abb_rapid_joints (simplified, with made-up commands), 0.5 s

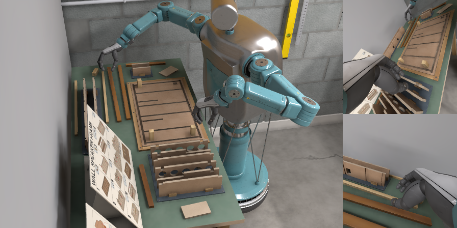R joints 75 83 -70 112 55 -38 76, 572 -378 71, 31 41 -86, 91 -39 15, 30, tips 15 24 124, 21 70 126, 4 69 125. L joints 92 87 -57 120 111 -74 -15, 422 326 173, 0 0 -100, -64 76 0, 21, tips 15 -29 124, 21 -65 125, 4 -65 126. Torso joints 216. Base. Camera 1144 1408 1197, -37 -70 -61, -89 46 1
T_ROB_R: MoveAbsJ [75.4,83.3,-69.6,112.4,55.3,-38.2,75.9], v10, fine, tool0;
T_ROB_R: g_MoveTo 30.4;
T_ROB_R: Set_thumb [14.6,24.0,124.1];
T_ROB_R: Set_index [20.7,69.7,125.5];
T_ROB_R: Set_middle [3.9,69.3,125.1];
T_ROB_L: MoveAbsJ [92.0,87.2,-57.1,119.9,111.0,-73.9,-15.0], v10, fine, tool0;
T_ROB_L: g_MoveTo 20.8;
T_ROB_L: Set_thumb [15.3,-28.8,124.4];
T_ROB_L: Set_index [21.0,-64.6,125.0];
T_ROB_L: Set_middle [4.3,-64.6,125.6];
Set_torso [216.5];
Set_base [0.0,0.0,0.0];

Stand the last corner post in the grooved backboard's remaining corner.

T_ROB_R: MoveAbsJ [78.8,82.3,-75.7,89.8,80.4,-29.2,61.8], v300, fine, tool0;
T_ROB_R: g_MoveTo 30.2;
T_ROB_R: Set_thumb [14.7,23.9,124.2];
T_ROB_R: Set_index [20.6,69.0,125.5];
T_ROB_R: Set_middle [3.9,69.1,125.1];
T_ROB_L: MoveAbsJ [91.9,87.2,-57.3,119.8,110.9,-73.8,-15.1], v10, fine, tool0;
T_ROB_L: g_MoveTo 20.7;
T_ROB_L: Set_thumb [15.5,-29.4,123.7];
T_ROB_L: Set_index [21.0,-64.7,125.0];
T_ROB_L: Set_middle [4.3,-64.8,125.6];
Set_torso [217.4];
Set_base [0.1,-0.2,0.0];
